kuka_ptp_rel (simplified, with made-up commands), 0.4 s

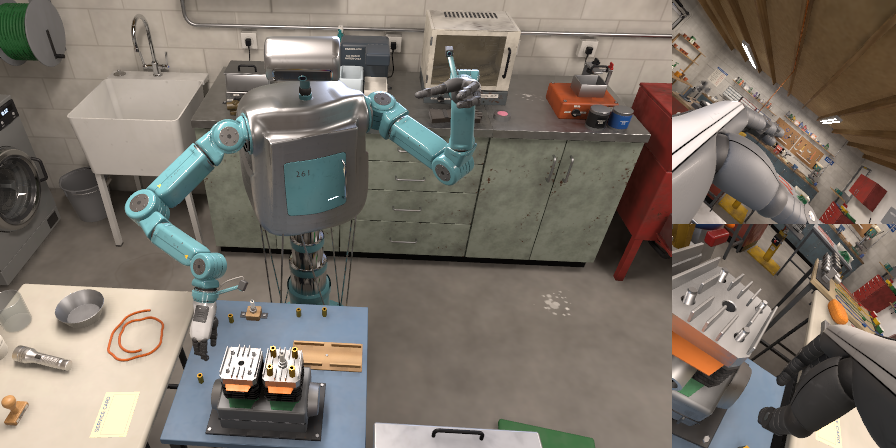R joints 33 62 -42 103 29 -72 70, 489 -423 941, 0 -1 -100, 84 -54 0, 18, tips 15 23 125, 15 69 125, 6 44 74. L joints 75 22 -5 107 56 -69 85, 512 151 1552, 27 -96 5, -92 -28 -27, 96, tips 15 12 123, 21 -106 124, 4 -106 125. Torso joints 392. Base. Camera 1383 -418 2015, -73 28 -62, 36 93 0

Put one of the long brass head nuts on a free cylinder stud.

R: PTP_REL {A1 -8.85, A2 2.05, A3 -0.06, A4 -2.92, A5 -4.40, A6 8.72, A7 6.29}
R: GRIP(10.0)
R: SET_thumb({thumb_x -0.4, thumb_y 3.3, thumb_z 0.8})
R: SET_index({index_x -0.9, index_y 4.0, index_z 1.4})
R: SET_middle({middle_x 0.1, middle_y -0.2, middle_z 0.1})
